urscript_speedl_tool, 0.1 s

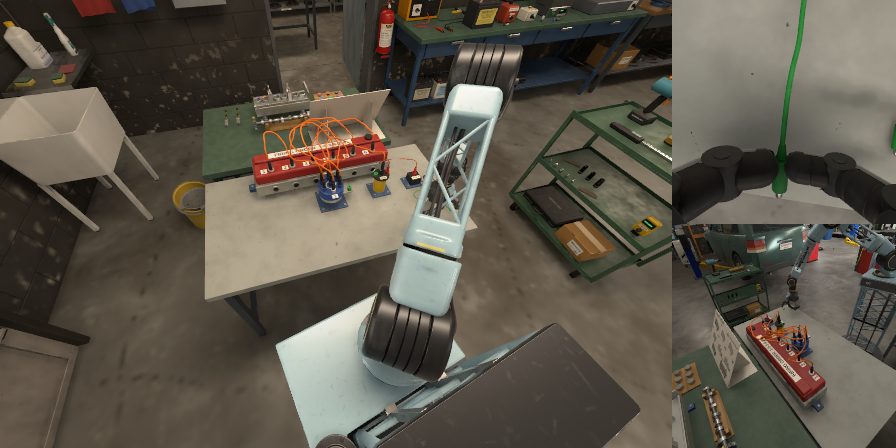R 438 911 732, 7 100 -1, 88 -6 47, 3, tips 0 -16 156, 30 106 170, 0 10 159, -30 106 171. Base. Camera 974, 0 81 59, 100 0 0

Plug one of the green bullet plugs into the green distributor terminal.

speedl(in_tool([-0.035, -0.265, -0.078, -0.34, 0.38, -0.39]), a=5)
rq_move(255)
set_thumb([0.000, -0.030, 0.012])
set_index([0.000, 0.029, -0.005])
set_middle([0.000, 0.041, 0.031])
set_ring([0.000, 0.023, -0.018])
set_base([0.000, 0.000, 0.00])
